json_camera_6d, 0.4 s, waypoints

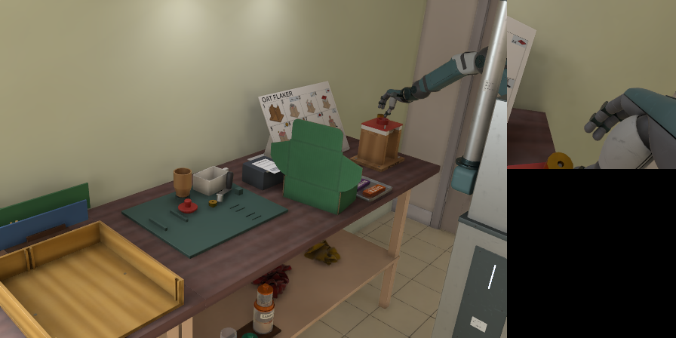R 560 -254 2185, -36 68 64, -6 -70 71, 44, tips 10 17 124, 21 76 125, 4 76 125. Base. Camera 1613, 5 -92 -40
{"arm": {"position": [0.560, -0.254, 2.185], "rotation": [-0.930, -0.218, -0.295, -0.060, -0.703, 0.709], "gripper": 0.044, "thumb": [0.010, 0.017, 0.124], "index": [0.021, 0.076, 0.125], "middle": [0.004, 0.076, 0.125]}, "base": [0.000, 0.000, 0.000]}

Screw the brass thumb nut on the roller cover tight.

{"arm": {"position": [0.548, -0.247, 2.166], "rotation": [-0.927, -0.211, -0.311, -0.078, -0.702, 0.708], "gripper": 0.044, "thumb": [0.015, 0.017, 0.124], "index": [0.021, 0.076, 0.125], "middle": [0.004, 0.076, 0.125]}, "base": [0.000, 0.000, 0.000]}
